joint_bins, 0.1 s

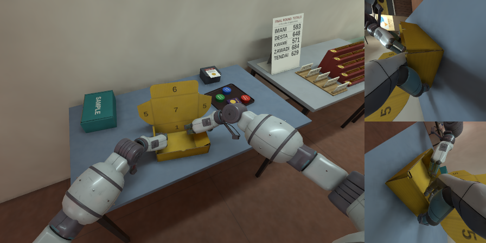R joints 38 43 -39 93 75 -47 -84, 705 -196 50, 56 3 -83, -4 100 1, 59, tips 21 18 153, 29 103 155, 6 91 154. L joints 29 25 -41 99 26 -38 -64, 700 26 30, 80 10 -59, -6 100 8, 3, tips 20 -46 152, 29 -69 153, 7 -69 153. Torso joints 550. Base. Head -10 47. Camera 129 -14 750, 67 -12 -73, -17 -98 0

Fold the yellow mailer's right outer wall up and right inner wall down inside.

125 128 129 129 128 135 122 108 128 128 128 128 128 128 128 128 128 128 128 128 128 128 128 128 0 128 128 128 128 128 128 128 128 128 128 128 128 128 128 128
